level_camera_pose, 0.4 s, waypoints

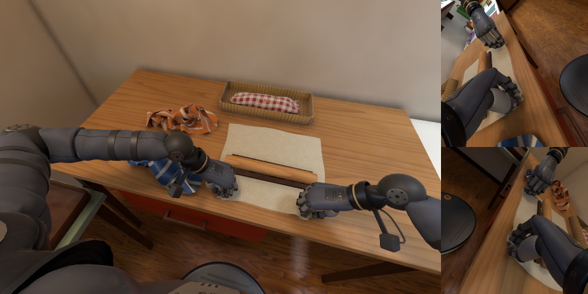R 258 553 187, -1 100 0, -94 -1 33, 10, tips 15 33 125, 21 58 125, 4 58 125, -13 58 122, -28 60 109. L 2 554 252, 1 100 0, -99 1 16, 3, tips 16 -40 123, 21 -56 124, 4 -60 124, -13 -56 122, -28 -58 109. Base. Head 15 52. Camera 1408, 0 79 62, 100 0 0
R565638297499600500406499533010t500500500i500500500m500500500r500500500l500500500 L500638313501600500401501516003t500500500i500500500m500500500r500500500l500500500 B500500500 E500500

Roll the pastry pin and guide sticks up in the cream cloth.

R564639297500600501406500533000t500509499i500493500m500492500r500490500l500492500 L501639313500600500401500516000t503478490i500512496m501507497r500502500l500502500
